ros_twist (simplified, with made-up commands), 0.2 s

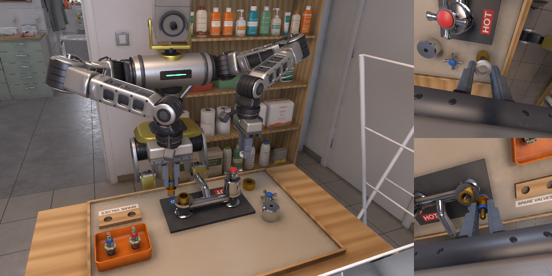R 483 -121 970, 0 0 -100, -2 -100 0, 16. L 432 128 995, 0 0 -100, -100 8 0, 28. Base. Camera 1138 -274 1437, -84 33 -44, 35 94 2

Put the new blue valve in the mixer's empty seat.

right_twist: {linear: {x: 0.023, y: 0.120, z: 0.027}, angular: {x: 0.01, y: 0.00, z: 0.02}}
right_gripper: {position: 0.000}
left_twist: {linear: {x: 0.000, y: 0.000, z: 0.000}, angular: {x: 0.00, y: 0.00, z: 0.00}}
left_gripper: {position: 0.000}
cmd_vel: {linear: {x: 0.000, y: 0.000}, angular: {z: 0.00}}
